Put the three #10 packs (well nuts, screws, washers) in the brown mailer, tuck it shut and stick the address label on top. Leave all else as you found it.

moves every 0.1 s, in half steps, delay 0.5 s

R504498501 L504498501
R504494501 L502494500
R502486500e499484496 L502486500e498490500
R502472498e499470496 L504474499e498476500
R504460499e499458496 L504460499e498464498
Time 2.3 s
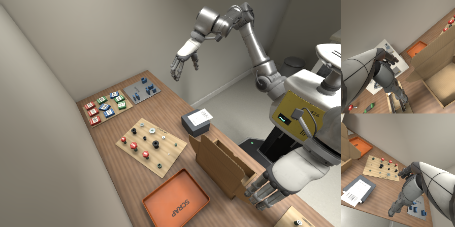C549 R512612412500600500414500450104t509490633i525612635m507613635r489613631e591582490 L559619286500600500587500550104t509510633i525388635m506387635r489387631e648603250

R506450501e499454496 L504450499e498456502
R504440501e499448492 L502440500e495450503
R502446500e499450492 L502446500e498454502
R502452498e499452494 L502454500e498458500
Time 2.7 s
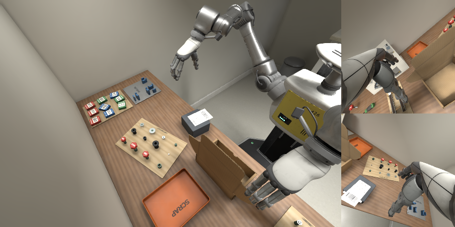C549 R512610412500600500414500450104t509490633i525612635m507613635r489613631e591580490 L558616286500600500587500550104t509510633i525388635m506387635r489387631e648601250

R504456499e499454496 L504458499e498460500
R504454501e499454496 L504456499e498458500
R504454501e499454496 L504454501e498458500
R504454501e499454496 L504454501e496458499
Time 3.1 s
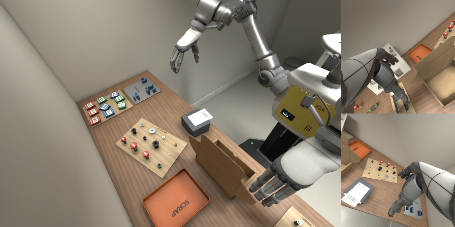C549 R512600412500600500414500450104t509490633i525612635m507613635r489613631e591573489 L558606286500600500587500550104t509510633i525388635m506387635r489387631e648593251

R504454501e499454496 L502454500e496458499
R504456499e499454496 L502456498e498458500
R502458498e497454495 L502458500e498458500
R504454501e499454496 L504456501e498458500
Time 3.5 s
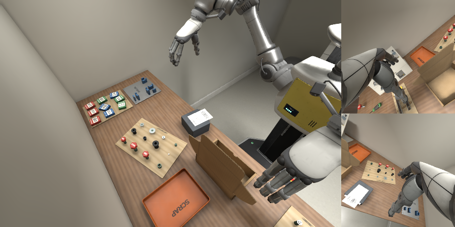C549 R512591412500600500414500450104t509490633i525612635m507613635r489613631e591563489 L559598286500600500587500550104t509510633i525388635m506387635r489387631e648584251

R504454501e499454496 L504456499e498460500
R504454501e499454496 L504454499e498460500
R504460499e496456497 L504458499e498460500
R504466499e496458499 L502466500e498464498
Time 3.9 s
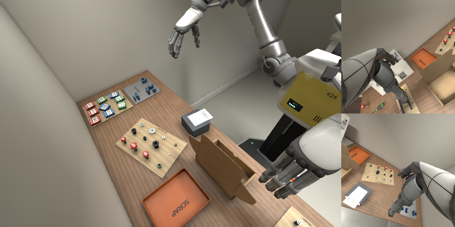C549 R512582411500600500414500450104t509490633i525612635m507613635r489613631e591554489 L558588286500600500587500550104t509510633i525388635m506387635r489387631e648575251

R502480500e496472499 L502480500e498478498
hold
hold
hold
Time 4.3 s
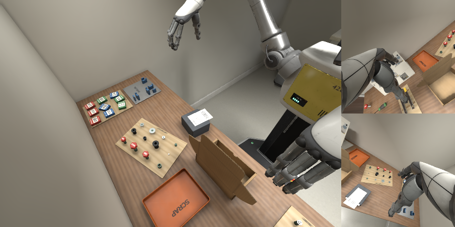C549 R512573412500600500414500450104t509490633i525612635m507613635r489613631e591545489 L559580286500600500587500550104t509510633i525388635m506387635r489387631e648566251

hold
hold
hold
Rr500493501
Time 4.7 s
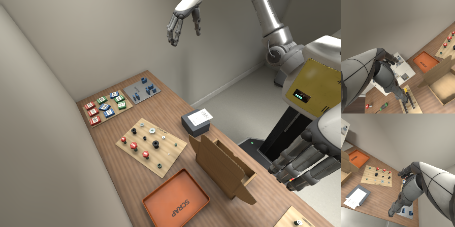C549 R512570412500600500414500450104t509490633i525612635m507613635r489613631e591540490 L558576286500600500587500550104t509510633i525388635m506387635r489387631e648561250

Rr499465497
Ri501500500r500435471
Rr500443448
Rr503471447
Rr501494473
Rr501499492
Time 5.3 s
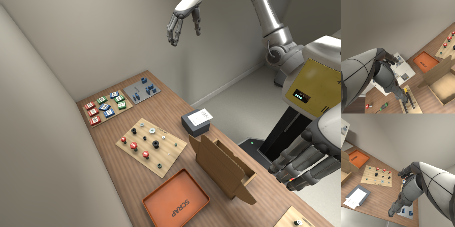C549 R512570412500600500414500450104t509490633i525612635m507613635r489612632e591540490 L558576286500600500587500550104t509510633i525388635m506387635r489387631e648561250

Rr500500496
Lt500498501i500498499
Lt503481504i501489496m500492499r500497499
Rr500500499 Lt509442502i502474486m499480496r498487496
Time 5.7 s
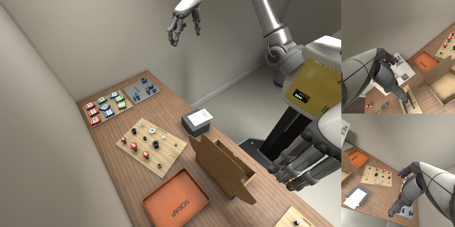C549 R512570412500600500414500450104t509490633i526612635m507613635r489544583e591540490 L558576286500600500587500550104t509510633i525388635m506387635r489387631e648561250

Lt516411485i503468479m499464488r496478491
Lt518410466i503473478m498458478r494469483
Lm499470480r494471480
Li501493493
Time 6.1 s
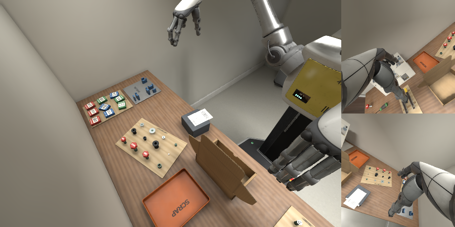C549 R512570412500600500414500450104t509490633i526612635m507613635r489544572e591540490 L558576286500600500587500550104t509510633i525387635m506387635r489387631e648561250

Lt502492492i499498498m500499498r499498497
Lt500502498i493520517m499519514r500507506
Lt497518498i490555531m499570522r502544521
Lt495539491i492585526m501605490r506591503
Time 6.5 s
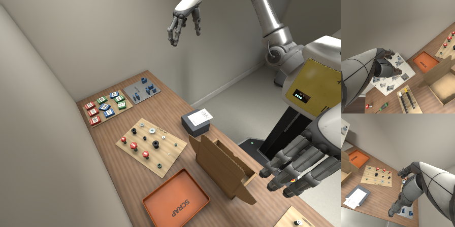C549 R512570412500600500414500450104t509490633i526612635m507613635r489544572e591540490 L558576286500600500587500550056t524424624i528355614m505350623r485363622e648561251

Lt494548485i497579509m503589453r507595463
Lt496534483i501550498m502544449r505559445
Lt499513486i501522496r502517459
Lt500503496i500507498
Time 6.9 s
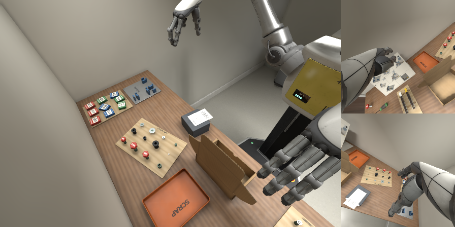C549 R512570412500600500414500450104t509490633i526612635m507613635r489544572e591540490 L558576286500600500587500550035t530398603i526352612m505342616r481350612e648561251

Lt500501498m500500498r500501495
R504498501 Lt500501498r500500498
R499498508500502502500
R490500525500506502500e503500505
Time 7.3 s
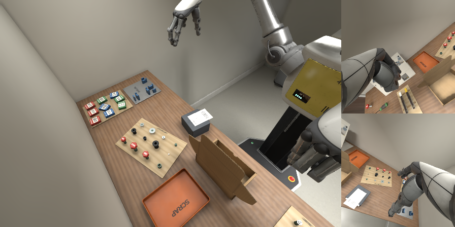C549 R512570412500600500414500450104t509490633i526612635m507613635r489544572e591540490 L558576286500600500587500550000t523448593i518441637m506452588r488454588e648561250

R479502545499510504500e509504509
R470504564497514504500e510508516
R460508583497518504500e511514522
R454514598499520504500e510516526 L504498501
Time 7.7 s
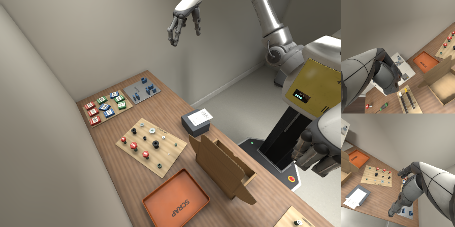C549 R512570412500600500414500450104t509490633i526612635m507613635r489544572e591540490 L558576286500600500587500550000t523452587i518448635m506453580r489457572e648561251

R452524610499522504500e511522530
R453532618499524504500e511526532
R455542620500524502500
R459552619500522500500e503534531
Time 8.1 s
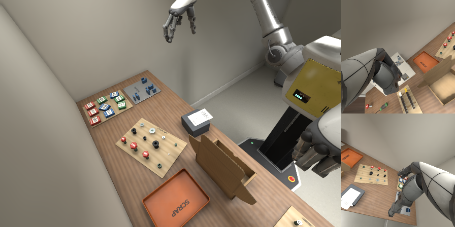C549 R506571422498600498410498457104t509490633i526612635m507613635r489544572e593542493 L558576286500600500587500550000t523452586i518448635m506453580r489456572e648561251

R464562614502520500500e499538530
R470568602504518499500e496540528
R476568589505516497500e490538523
R480566576505514495500e487536518
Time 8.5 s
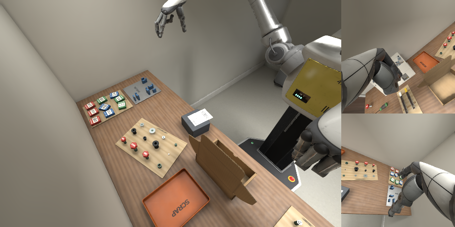C549 R496577444495600497404495471104t509490633i526612635m507613635r489544572e595547500 L558576286500600500587500550000t523452586i518448635m506453580r489456572e648561250

R484562562505510497500e485534516
R488554549505508497500e488528512
R494542536503506496500e488524510
R498528524e489518506
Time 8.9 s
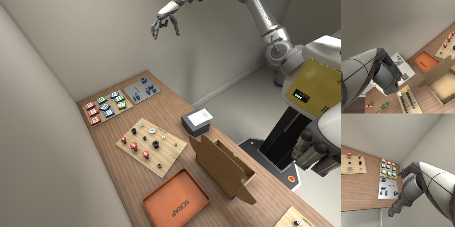C549 R488590467496600497401496484104t509490633i526612635m507613635r489544572e596555506 L558576286500600500587500550000t523452586i518448635m506453580r489456572e648561250

R500514512
hold
R504498501502500500500
hold
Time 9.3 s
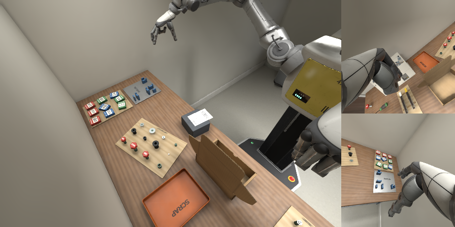C549 R485602479499600499400499491104t509490633i526612635m507613635r489544572e595561510 L558576286500600500587500550000t523452586i518448635m506453580r489456572e648561250

hold
hold
hold
R506496499
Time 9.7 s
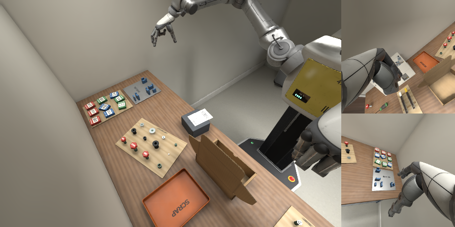C549 R484606481500600499400500492104t509490633i526612635m507613635r489544572e594563511 L558576286500600500587500550000t523452586i518448635m506453580r489456572e648561250

R506494499
hold
R504496499
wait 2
B500498502
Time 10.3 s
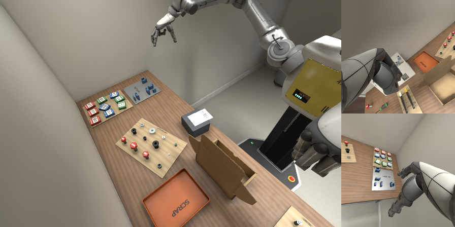C549 R484605482500600500400500492104t509490633i526612635m507613635r489544572e595562511 L558576286500600500587500550000t523452586i518448635m506453580r489456572e648561250

B499492506
B499484513
B499475520
B498466526
B498458532
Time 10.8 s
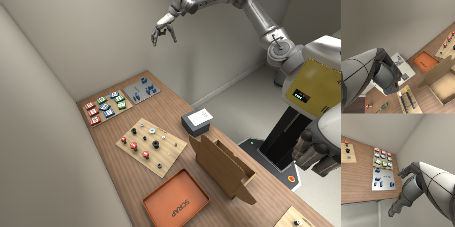C549 R484605481500600500400500491104t509490633i526612635m507613635r489544572e595562511 L559576286500600500586500550000t523452586i518448635m506453580r489456572e649561250

B498452538
B498446543
B497440547
B498436550
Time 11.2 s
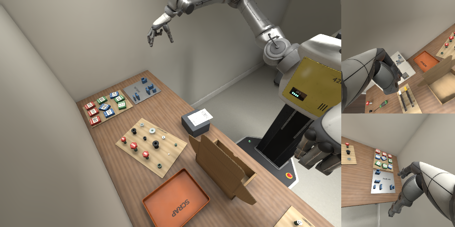C549 R478605479500600500401500487104t509490633i526612635m507613635r489544572e588562513 L560576287500600500584500554000t523452586i518448635m506453580r489456572e650561255

B498434552
B498432553
B498432553
B498433552
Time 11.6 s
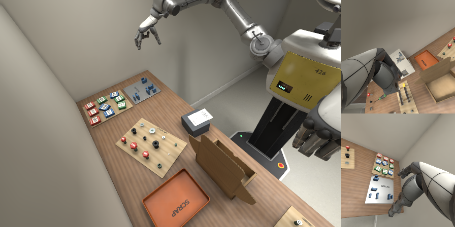C549 R459605475500600500403500476104t509490633i526612635m507613635r489544572e567562520 L562576293500600500578500563000t523452586i518448635m506453580r489456572e655561270

B498436550
B498439548
B498444544
B498449540
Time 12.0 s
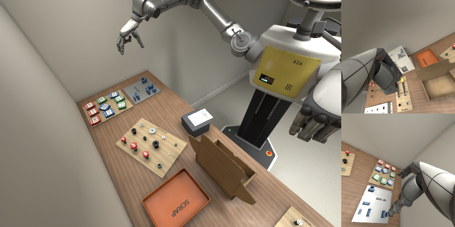C549 R432605465500600500408500461104t509490633i526612635m507613635r489544572e527562527 L564576303500600500566500575000t523452586i518448635m506453580r489456572e661561297

B498456534
B498464529
B498472522
B499481515
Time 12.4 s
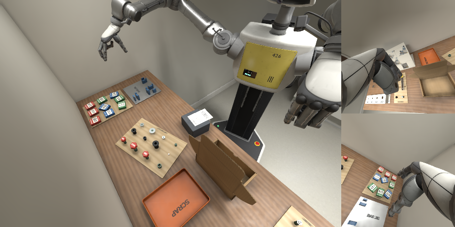C549 R412605453500600500414500448104t509490633i526612635m507613635r489544572e498562528 L565576310500600500555500583000t523452586i518448635m506453580r489456572e661561318

B499490508
hold
hold
hold
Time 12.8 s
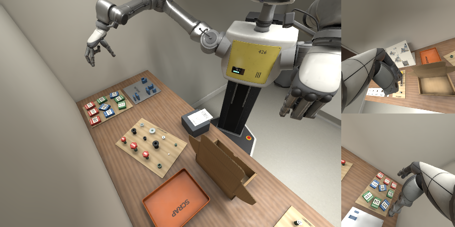C549 R401606445500600500419500442104t509490633i526612635m507613635r489544572e482562526 L564576315500600500549500587000t523452586i518448635m506453580r489456572e661561329

hold
hold
hold
hold
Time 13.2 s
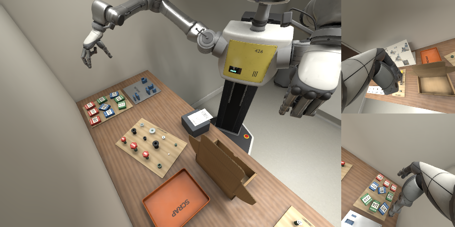C549 R399605442500600500420500440104t509490633i526612635m507613635r489544572e476562526 L565576315500600500547500588000t523452586i518448635m506453580r489456572e661561333

hold
R500524486t501504501i500498501m500498500
R492554472500502500500t501507501i500494501m500494500
R486578459500504500500t502510500i500491500m500491500
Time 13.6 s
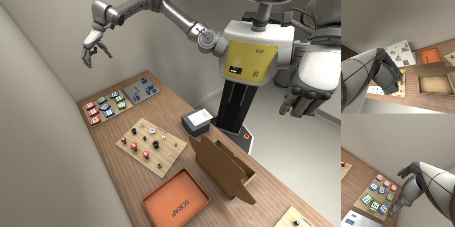C549 R398605442500600500420500440104t509490633i526612635m507613635r489544572e476562525 L565576316500600500547500588000t523452586i518448635m506453580r489456572e660561333

R483584455t502510500i500492499m500490500
R485588453500504502500t502510500m500490500
R487588453t501505500i500495499m500490500
R487588451500504502500t501504500i500495500m500495500
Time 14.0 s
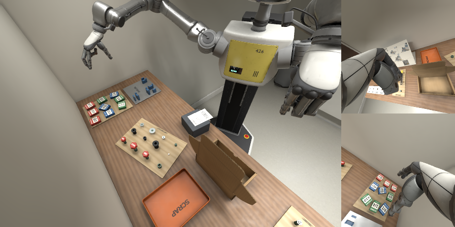C549 R398610440500600500420500440100t509494634i526609636m506610635r489544571e474564524 L565576316500600500547500588000t523452586i518448635m506453580r489456572e660561333

R485588453t501504500i500494500m500495500
R485588455498504502500t500501500i500499500m500499500
R487590455t500509500i500495500m500495499r500500499
R490592462500502502500t500501500i500498500m500499500r500499500
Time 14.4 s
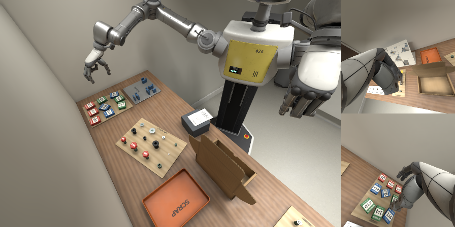C549 R394626431500600500418501443079t511505634i526600635m506599635r489544571e469569519 L565576315500600500547500588000t523452586i518448635m506453580r489456572e660561333

R493594470500502502500t500506500i500496500m500497500r500500499
R497588483t500498500i500499500m500500501r500500501
R499576494
R502546500 L504498503
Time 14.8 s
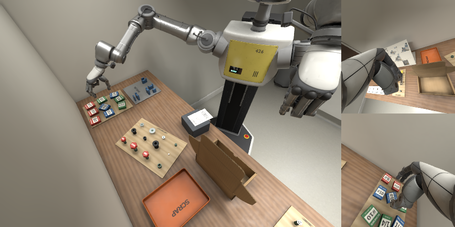C549 R390645422500600500417500444070t512508634i526595635m506593635r489544571e461580512 L565576316500600500547500588000t523452586i518448635m506453580r489456572e660561333

hold
Rt500499500
hold
R502500500
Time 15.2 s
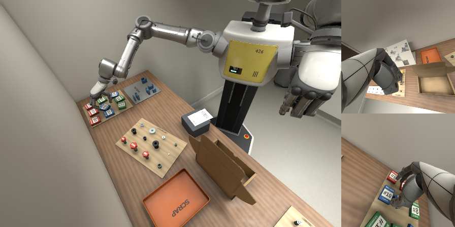C549 R389664416500600500416500445063t512512634i526591635m506591635r489543571e455591506 L565576315500600500547500588000t523452586i518448635m506453580r489456572e660561333

R502516500
R504532501
R504540501
R504538501
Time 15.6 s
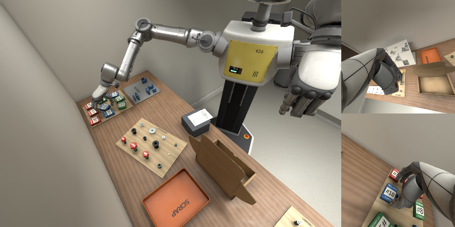C549 R389668416500600500416500445065t512511634i526591635m506591636r489543572e455594505 L565576316500600500547500588000t523452586i518448635m506453580r489456572e660561333

R504532503
R504528501
R502516500e496512489
Re497502491
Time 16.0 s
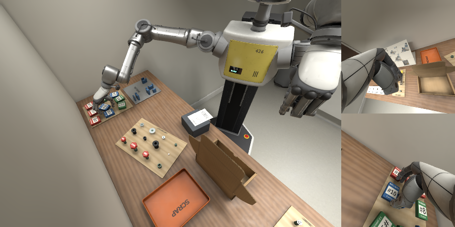C549 R389673416500600500416500445065t512510634i526591635m506591636r489543572e454596505 L565576316500600500547500588000t523452586i518448635m506453580r489456572e660561333

hold
hold
R504498503t500502500i500498500m500498500
R504502501t501505500i500495500m500495500
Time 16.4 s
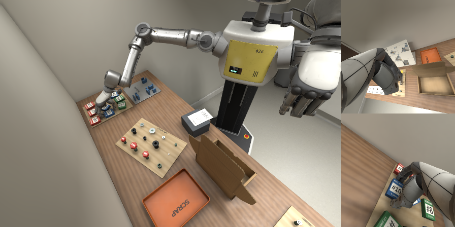C549 R389680416500600500416500445065t512510634i526591635m506591636r489543572e454600504 L565576316500600500547500588000t523452586i518448635m506453580r489456572e660561333

R504502501i500495500m500495499
R502502500t501504500i500495500m500495499
R504500503t500499500i500500501m500495500
R504492503t500505500i500498500m500498500r500500499
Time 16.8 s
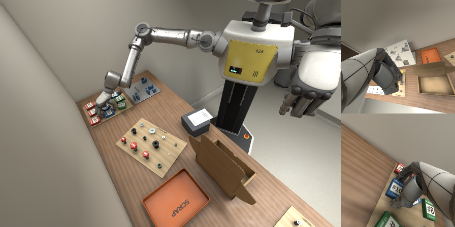C549 R389680416500600500416500445065t512510634i526591635m506591636r489543572e454600503 L565576316500600500547500588000t523452586i518448635m506453580r489456572e660561333

R502464500t501511499i500496499m500497499r500500497
R502432500t501517498i499493499m500495499
R506402499t501515498r500500497
R515392496500498500500t501515498i499491499m500492498r500500497
R543408485500492500500t501514498r500500497
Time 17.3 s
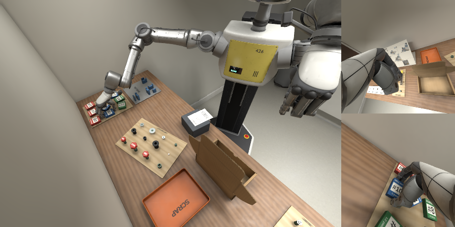C549 R389680416500600500416500445058t512513634i526587636m506587635r489543572e454600503 L565576316500600500547500588000t523452586i518448635m506453580r489456572e660561333

R573436473500486500500t501514498r500500497
R595468464502482498500t501515498m500492499r500501497
R606486458500478498500t501515498m500493499r500501497
R610498457500476498500t501515498r500501497
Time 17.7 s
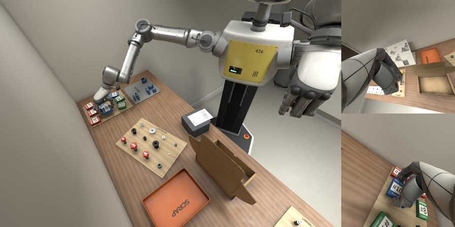C549 R389666416499600500416499445055t513516634i525587635m506587635r489543568e455592506 L565576316500600500547500588000t523452586i518448635m506453580r489456572e660561333

R612500457500478498500t501515499r500501497
R612500457500478498500t500515499
R612500457500478500500t500515499i500492500r500501498
R610500457500478500500t500515498r500502499
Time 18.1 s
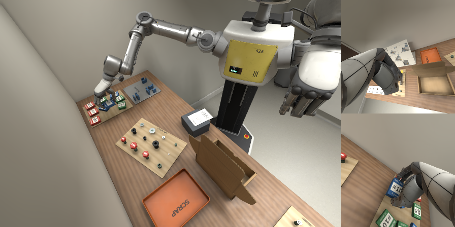C549 R401655411499600500421499439055t513515634i526586635m507586635r489544565e457587508 L565576316500600500547500588000t523452586i518448635m506453580r489456572e660561333

R610500457500478498500t500515498
R610500457500478498500t500515498e485524467
R610500457500478498500t500515498e482532459
R610498457500478498500t501515498e481538452
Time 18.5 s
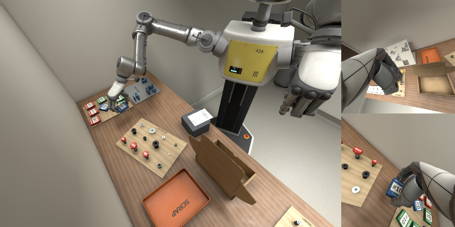C549 R423655402499600500432500427055t513515634i526586635m507586635r489545561e457587507 L565576316500600500547500588000t523452586i518448635m506453580r489456572e660561333

R610500459500478498500t501515498e483540443
R610500459500478500500t501515498e484542435
R608498458498478500500t501515498e487548429
R608498456500478498500t501515498e486552421
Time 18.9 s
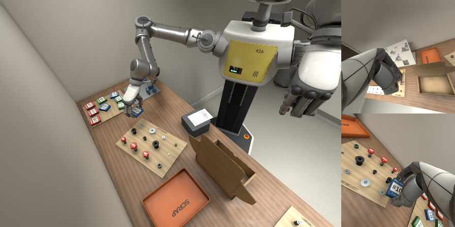C549 R445656393499600500444500417055t513515634i526586636m507586635r489547560e454591503 L565576316500600500547500588000t523452586i518448635m506453580r489456572e660561333

R610500457500478498500t501515498e492548412
R612500457500478500500t501515498
R610496457498478500500t501515498
R610498459500478498500t501515498
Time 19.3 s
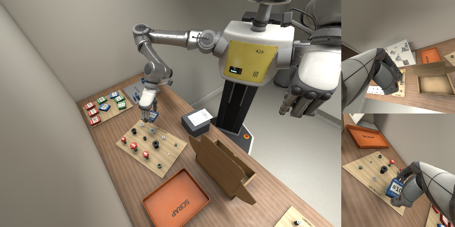C549 R467656384499600500457500410055t513515634i526586636m507586635r489547560e451599492 L565576316500600500547500588000t523452586i518448635m506453580r489456572e660561333

R610498459500478498500t501515498
R610500459500478500500t501515498
R610500459500478500500t501515498i499492499
R608500458500478500500t501515498
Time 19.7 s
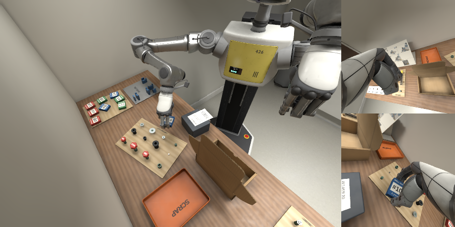C549 R489656374499600500471500404055t513515634i526586636m507586635r489547560e449608475 L565576316500600500547500588000t523452586i518448635m506453580r489456572e660561333

R607498454498478500500t501515498e543516395
R596498442498476500500t501515498
R583498426498476498500t501515498
R559500408498476498500t501515498i499493499
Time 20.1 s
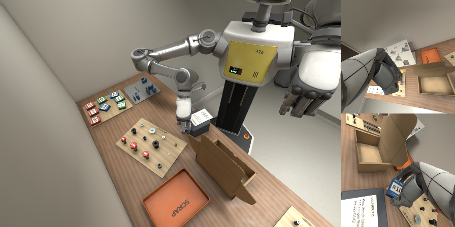C549 R511656365500600500487500401055t513515634i526586636m507586635r489547560e452616454 L565576316500600500547500588000t523452586i518448635m506453580r489456572e660561333

R538498399498476498500t501515498
R524498401498478500500t501515498
R516498413498482500500t501515498
R508498447t501515498
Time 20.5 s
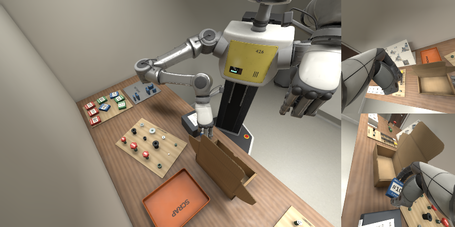C549 R532656355499600500503500400055t513515634i526586636m507586635r489547560e460620432 L565576315500600500547500588000t523452586i518448635m506453580r489456572e660561333

R501496482496496497500t501515498
Rt501515498
R495498503498500500500t501515498
R498504502t501515498
